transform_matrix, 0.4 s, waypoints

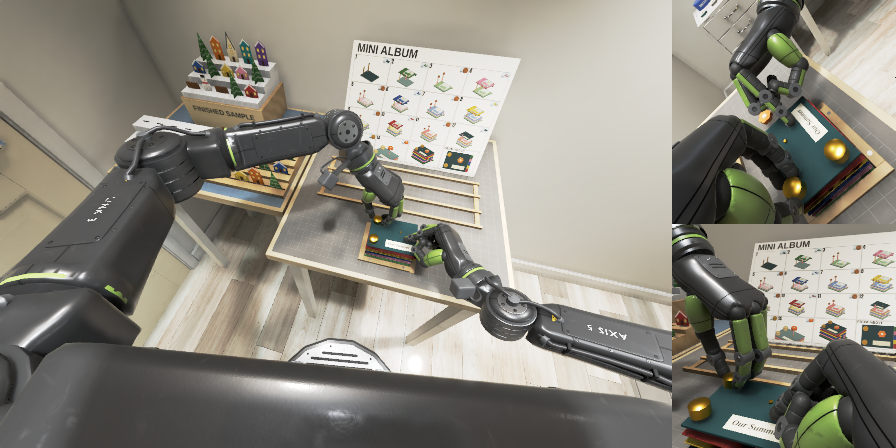R 379 -135 64, 38 65 -66, 91 -17 37, 0, tips 21 44 80, 17 48 125, 6 44 74, -10 40 66, -22 39 60. L 433 -64 74, 0 0 -100, 32 95 0, 14, tips 14 -33 124, 24 -63 126, 7 -61 125, -10 -40 66, -21 -39 59. Base. Head 5 57. Camera 92 5 548, 55 5 -84, 9 -100 0
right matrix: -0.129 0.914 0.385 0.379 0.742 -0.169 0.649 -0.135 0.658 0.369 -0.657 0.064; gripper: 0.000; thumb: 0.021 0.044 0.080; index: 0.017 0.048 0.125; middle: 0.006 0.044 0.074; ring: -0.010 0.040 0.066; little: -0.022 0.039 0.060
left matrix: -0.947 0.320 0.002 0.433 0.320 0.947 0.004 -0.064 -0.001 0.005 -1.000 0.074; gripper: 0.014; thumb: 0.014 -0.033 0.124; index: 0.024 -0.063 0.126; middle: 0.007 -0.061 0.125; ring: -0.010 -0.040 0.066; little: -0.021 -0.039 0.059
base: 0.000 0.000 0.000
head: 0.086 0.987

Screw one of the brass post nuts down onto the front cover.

right matrix: -0.124 0.916 0.381 0.378 0.743 -0.168 0.647 -0.135 0.657 0.363 -0.660 0.061; index: 0.016 0.046 0.124
left matrix: -0.364 0.931 0.001 0.431 0.931 0.364 0.000 -0.065 0.000 0.001 -1.000 0.073; gripper: 0.020; thumb: 0.015 -0.029 0.124; index: 0.023 -0.063 0.125; middle: 0.007 -0.068 0.126
